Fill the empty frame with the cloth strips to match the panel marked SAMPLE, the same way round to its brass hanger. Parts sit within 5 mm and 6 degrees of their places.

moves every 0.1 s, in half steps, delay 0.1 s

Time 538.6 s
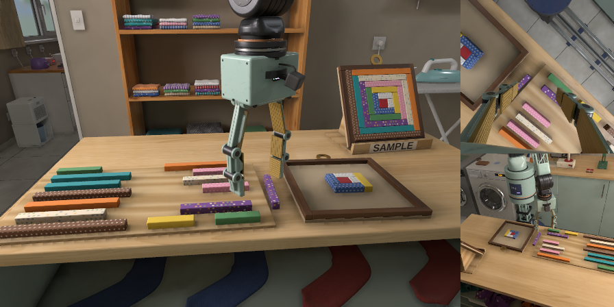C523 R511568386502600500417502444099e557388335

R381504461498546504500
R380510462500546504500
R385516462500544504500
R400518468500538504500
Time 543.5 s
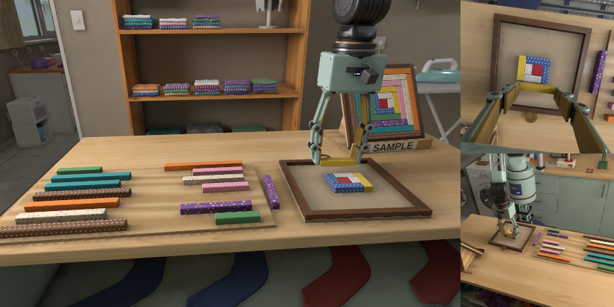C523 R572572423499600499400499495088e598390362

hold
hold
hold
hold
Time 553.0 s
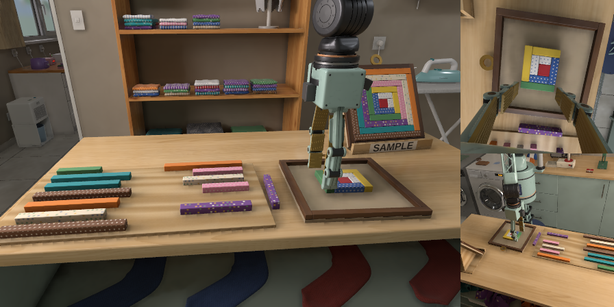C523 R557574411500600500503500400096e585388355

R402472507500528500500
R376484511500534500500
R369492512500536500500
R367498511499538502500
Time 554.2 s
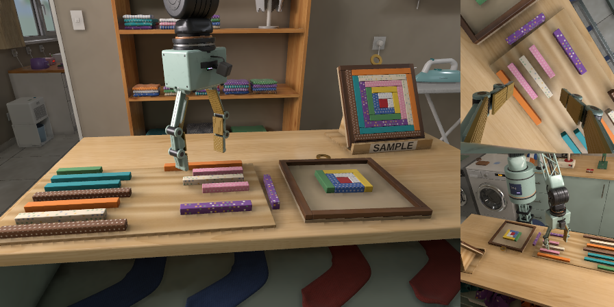C523 R479568418502600499431500427119e542419348

R366504513504536504500
R376504511504534504500
R386504512504530506500
R405506511504526506500
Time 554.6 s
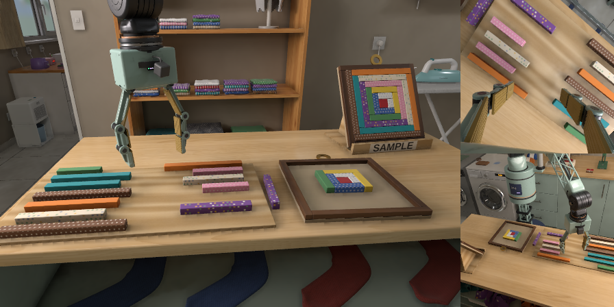C523 R452568420503600499415502448119e529442347

R434506507502518505500
R453504508502512505500
R462504508502510505500
R461504507503510504500
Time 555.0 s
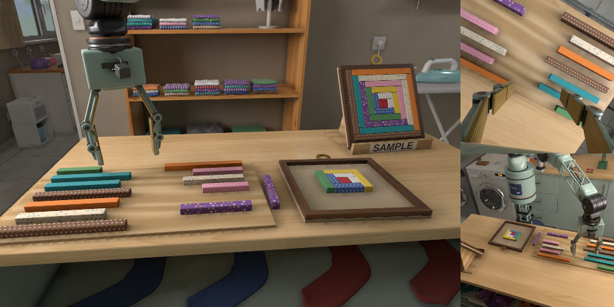C523 R438568422501600499408501460119e523457347

R459504506501510503500
R460506504501510503500
R468508506501508503500
R480504504e490608502
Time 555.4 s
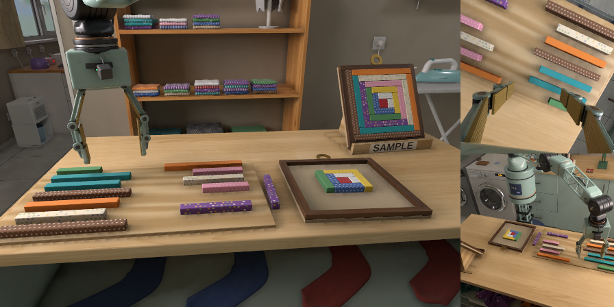C523 R430568422500600500406500467119e519475347

R492504503500502500500e495576502
R502506501e497530501
hold
hold
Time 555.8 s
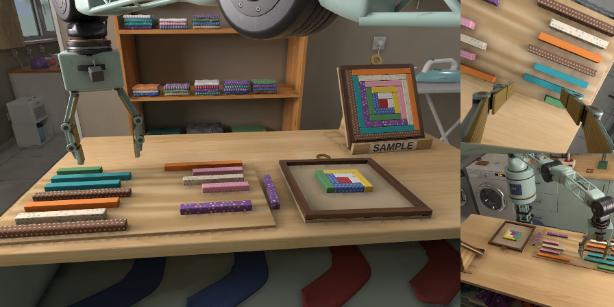C523 R428568422500600500405500469119e519484347

hold
hold
hold
hold
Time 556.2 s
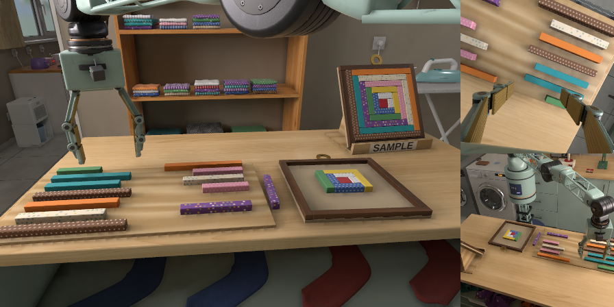C523 R428569423500600500405500469119e519484347

hold
Re504486502
R502500501 B500501500
R504498500 B500503500
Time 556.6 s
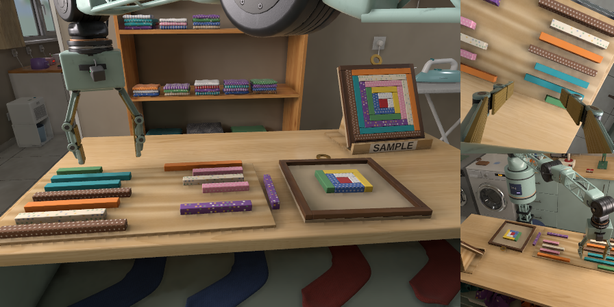C523 R428569423500600500405500469119e519483347

R506500501 B500504500
R511496501 B500505500
R513500502 B500506500
R513498502 B500507500
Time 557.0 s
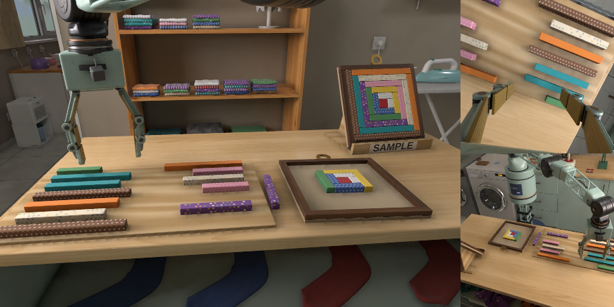C523 R428569423500600500405500469119e518472347

R515498501 B500508500
R517498502 B500509500
R520500501 B500510500
R521498502 B500511500
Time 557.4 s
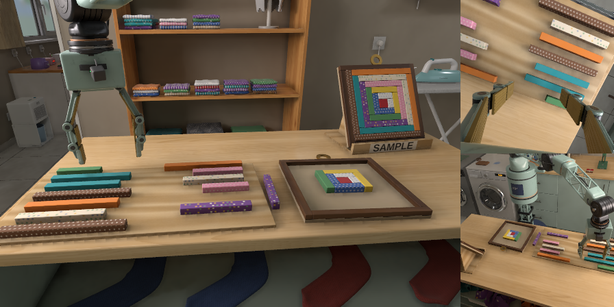C523 R428569423500600500405500469119e516463347

R523498503 B500512500
R523498503 B500512500
R527500500 B500513500
R530498502 B500514500
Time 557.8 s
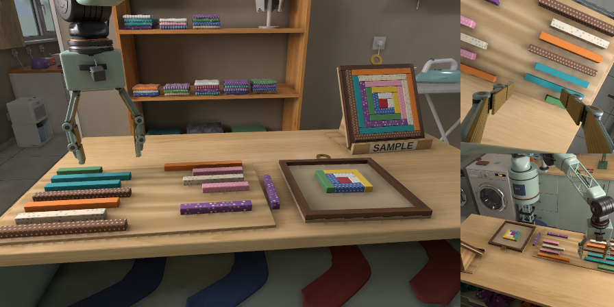C523 R428569423500600500405500469119e514454347

R530498504 B500515500
R530500504 B500516500
R532498503 B500516500
R533498501 B500516500
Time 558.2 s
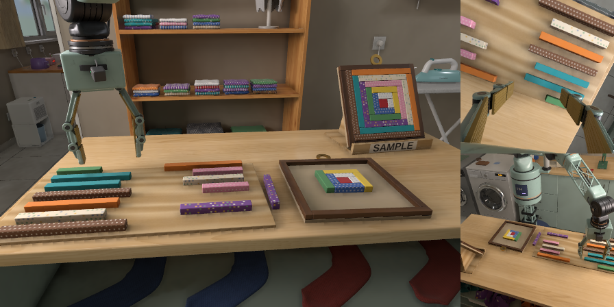C523 R428569423500600500405500469119e510446347

R532498503 B500516500
R532500503 B500517500
R535500502 B500518500
R537498503 B500518500
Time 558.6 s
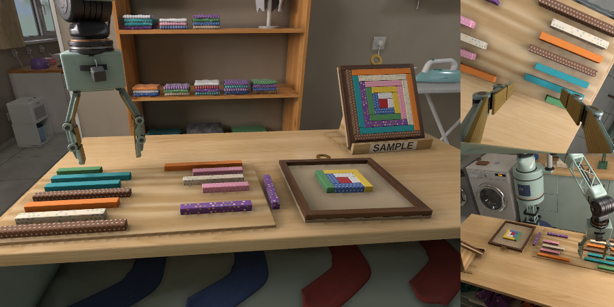C523 R428569423500600500405500469119e507438347

R535498502 B500517500
R534500504 B500517500
R532498503 B500517500
R532500503 B500517500
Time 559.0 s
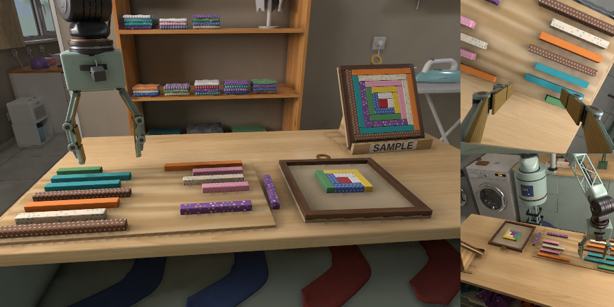C523 R428569423499600500405500469119e503432348

R535500502 B500517500
R534498504 B500516500
R532500503 B500516500
R530500502 B500515500
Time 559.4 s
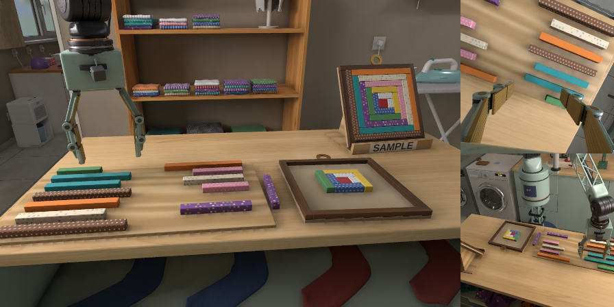C523 R428569423500600500405500469119e500428348

R529498501 B500515500
R528498503 B500514500
R528500503 B500514500
R526502502 B500513500
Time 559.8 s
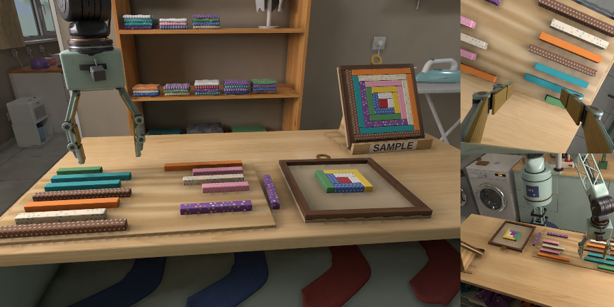C523 R428569423500600500405500469119e497424348

R523500503 B500512500
R521500502 B500511500
R520498501 B500510500
R518498500 B500509500
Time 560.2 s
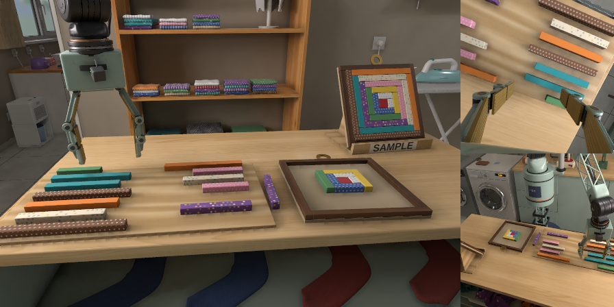C523 R428569423500600500405500469119e495421348

R517500502 B500508500
R514500503 B500507500
R511500501 B500506500
R509500500 B500505500
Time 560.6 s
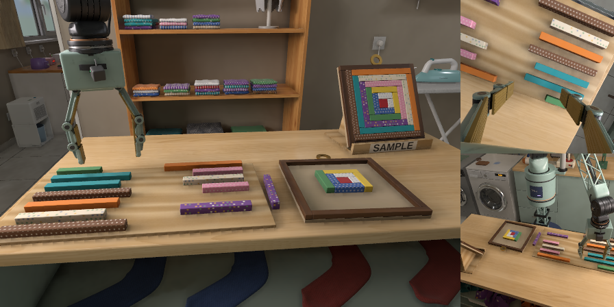C523 R428569423500600500405500469119e493420348

R509500500 B500504500
B500503500
hold
R500500500
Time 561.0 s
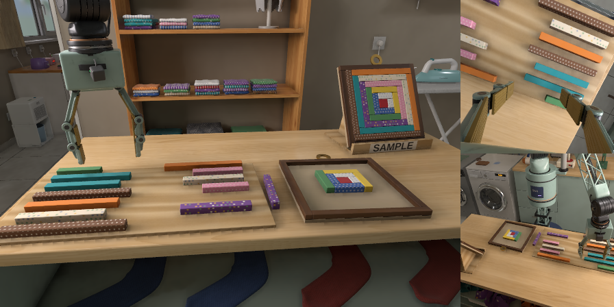C523 R428569423500600500405500469119e492419348

hold
hold
hold
R493500501500502500500
R479502503500506500500
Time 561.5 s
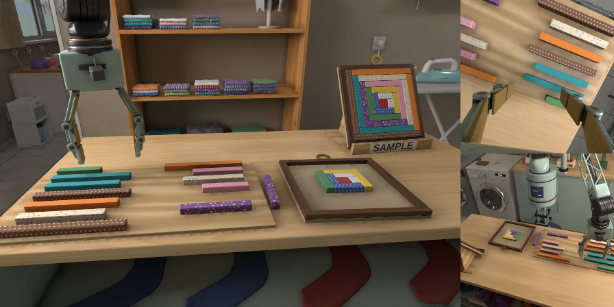C523 R428569423500600500405500469119e492419348

R444510505500516500500
R411518507500524500500
R404522508500526500500
R418520508502522501500
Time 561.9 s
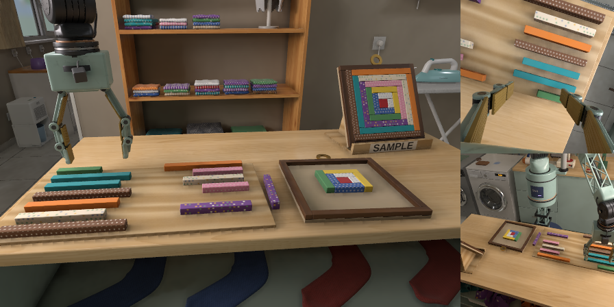C523 R414571424501600499402500482119e484433349

R448514505504514502500
R472508502503506504500
hold
hold
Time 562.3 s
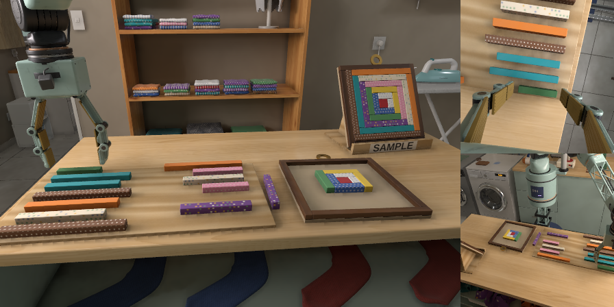C523 R405573425501600500400501491119e480440348

hold
hold
R500510500500502500500
R500520500
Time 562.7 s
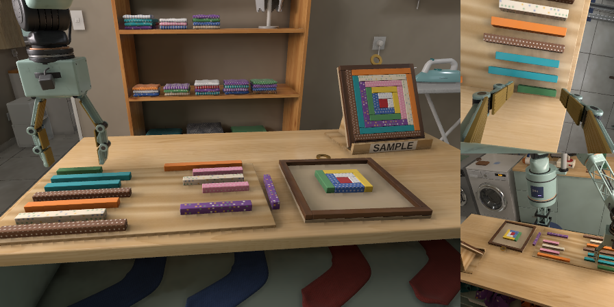C523 R405573425500600500400500491119e480440348

R498528499
R500526500
R500520500
R500516500
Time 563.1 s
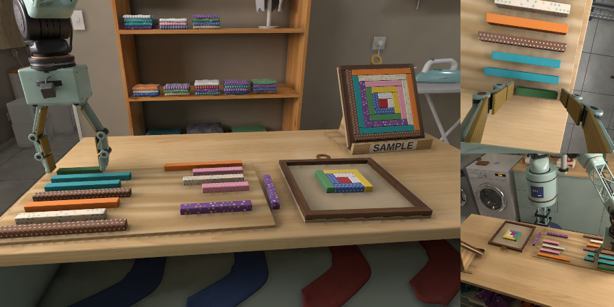C523 R405579425500600500400500491119e479443349

R501510498
R500504500500500500481
hold
R500502500
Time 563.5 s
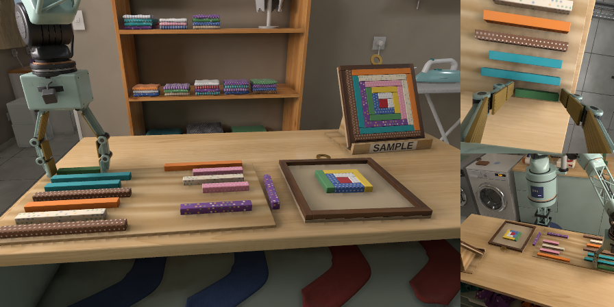C523 R405580425500600500400500491119e479444349

hold
hold
hold
R500498500
R500488500
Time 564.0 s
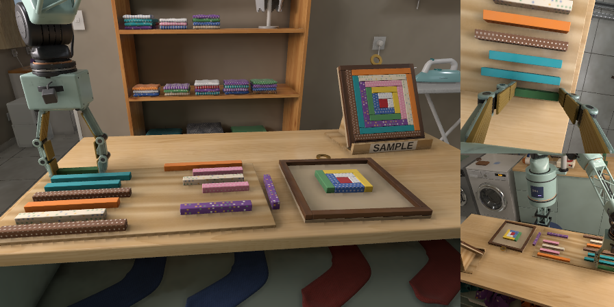C523 R405580425500600500400500492108e479444349

R500474500
R507460499
R520454496
R555456489
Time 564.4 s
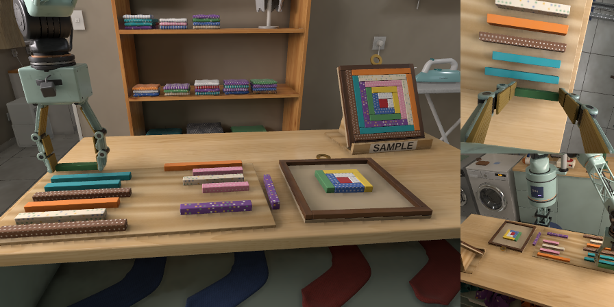C523 R406575425500600500400500491108e481437348

R589466484
R613478480
R621488478
R623496479
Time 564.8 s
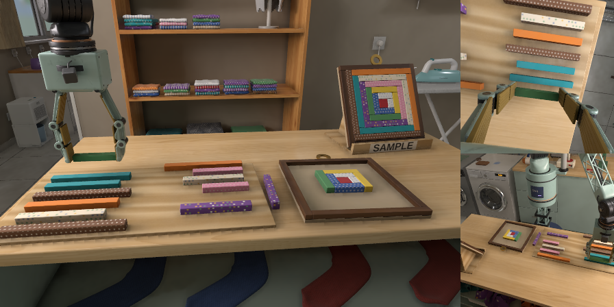C523 R425569421498600502400498491108e493415347

R623498479496502496500
R623498479
R623498479
R623498479
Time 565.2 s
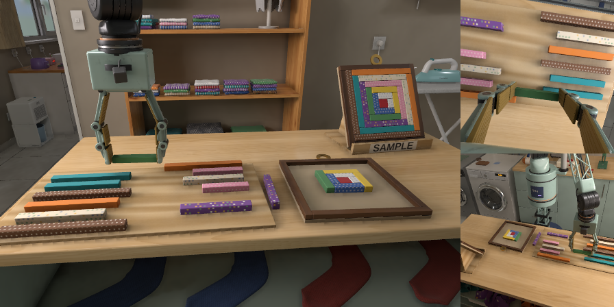C523 R451568416498600501400498492108e507401347

R624500480
R624502480497502496500
R623500479
R623500479
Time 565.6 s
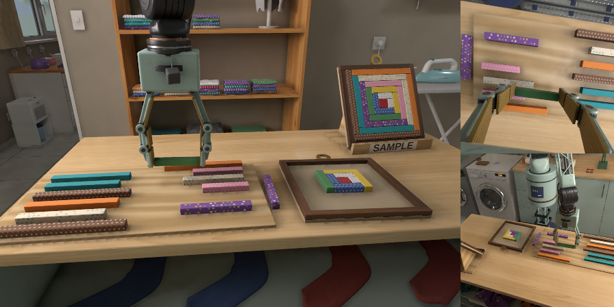C523 R478568412498600501400498493108e521391348

R622500480
R623500479496502494500
R623500479
R622500480
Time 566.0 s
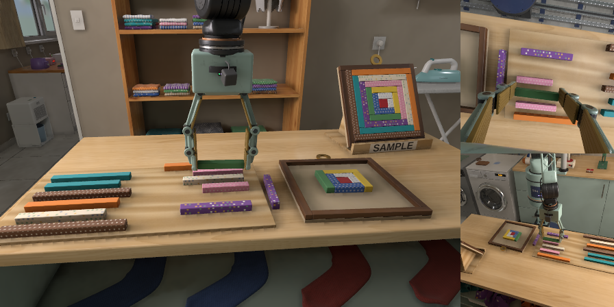C523 R504568407498600501400498494108e536384349

R622500480
R623500479497502496500
R623502479
R622504480
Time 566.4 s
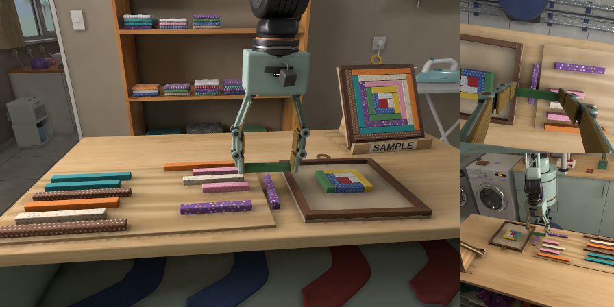C523 R531568402498600500400498494108e552378350

R623506479
R623510481
R619514481500502496500
R604518485
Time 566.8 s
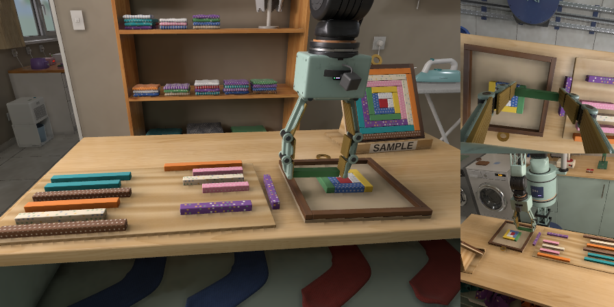C523 R557570398498600500400498495108e569376353

R582520488
R549516491
R521512497
hold
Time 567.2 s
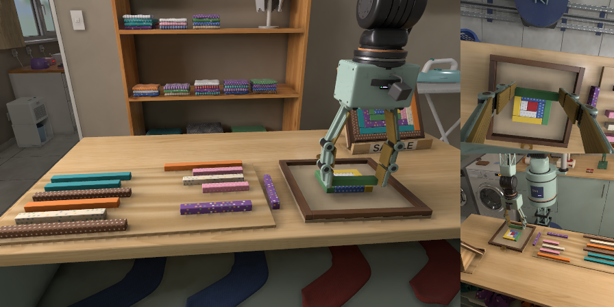C523 R572573395499600501400499495108e577378355

R501504503
hold
hold
R499508502
